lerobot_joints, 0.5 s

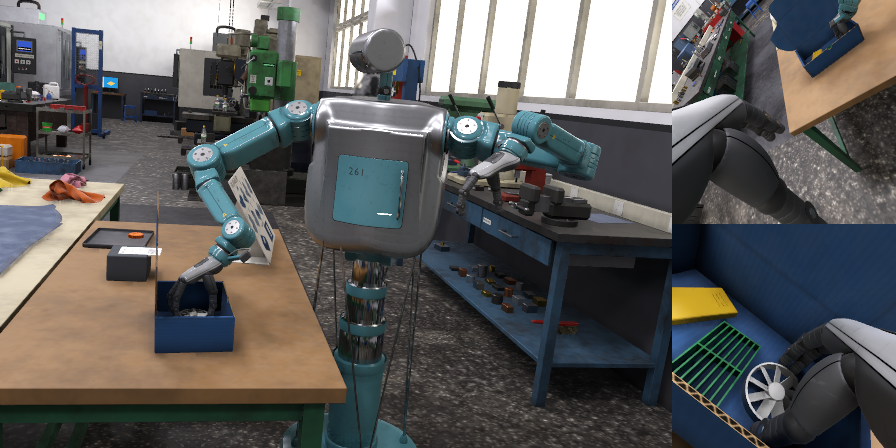R joints 53 50 -88 94 18 -73 127, 483 -347 19, 16 7 -98, 54 -84 3, 68, tips 15 6 124, 21 89 126, 4 88 125. L joints 46 81 -26 124 100 -70 -11, 384 300 343, 0 0 -100, -64 77 0, 96, tips 15 12 123, 21 -104 125, 4 -106 125. Torso joints 385. Base. Camera 1884 281 577, -96 -20 -20, -22 97 9
{"right_j1.pos": 52.7, "right_j2.pos": 50.0, "right_j3.pos": -87.6, "right_j4.pos": 93.7, "right_j5.pos": 17.6, "right_j6.pos": -72.7, "right_j7.pos": 127.1, "right_grip.pos": 70, "right_thumb_x.pos": 14.7, "right_thumb_y.pos": 6.4, "right_thumb_z.pos": 124.5, "right_index_x.pos": 21.2, "right_index_y.pos": 89.4, "right_index_z.pos": 125.8, "right_middle_x.pos": 4.0, "right_middle_y.pos": 88.4, "right_middle_z.pos": 125.0, "left_j1.pos": 45.6, "left_j2.pos": 81.5, "left_j3.pos": -26.5, "left_j4.pos": 124.0, "left_j5.pos": 100.1, "left_j6.pos": -69.6, "left_j7.pos": -11.1, "left_grip.pos": 100, "left_thumb_x.pos": 15.5, "left_thumb_y.pos": 12.2, "left_thumb_z.pos": 123.0, "left_index_x.pos": 21.4, "left_index_y.pos": -104.4, "left_index_z.pos": 124.7, "left_middle_x.pos": 4.2, "left_middle_y.pos": -106.3, "left_middle_z.pos": 125.3, "t1.pos": 384.6, "forward.pos": 0.0, "left.pos": 0.0, "turn_left.pos": 0.0}

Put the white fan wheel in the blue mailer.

{"right_j1.pos": 54.1, "right_j2.pos": 52.0, "right_j3.pos": -86.4, "right_j4.pos": 97.8, "right_j5.pos": 19.1, "right_j6.pos": -75.5, "right_j7.pos": 125.7, "right_grip.pos": 84, "right_thumb_x.pos": 15.5, "right_thumb_y.pos": 0.0, "right_thumb_z.pos": 124.2, "right_index_x.pos": 21.2, "right_index_y.pos": 93.3, "right_index_z.pos": 125.8, "right_middle_x.pos": 4.0, "right_middle_y.pos": 97.2, "right_middle_z.pos": 125.1, "left_j1.pos": 45.6, "left_j2.pos": 81.6, "left_j3.pos": -26.5, "left_j4.pos": 124.1, "left_j5.pos": 100.2, "left_j6.pos": -69.5, "left_j7.pos": -11.1, "left_grip.pos": 100, "left_thumb_x.pos": 15.1, "left_thumb_y.pos": 12.2, "left_thumb_z.pos": 122.9, "left_index_x.pos": 21.2, "left_index_y.pos": -105.1, "left_index_z.pos": 124.5, "left_middle_x.pos": 4.2, "left_middle_y.pos": -106.5, "left_middle_z.pos": 125.3, "t1.pos": 384.6, "forward.pos": -0.1, "left.pos": 0.0, "turn_left.pos": 0.0}
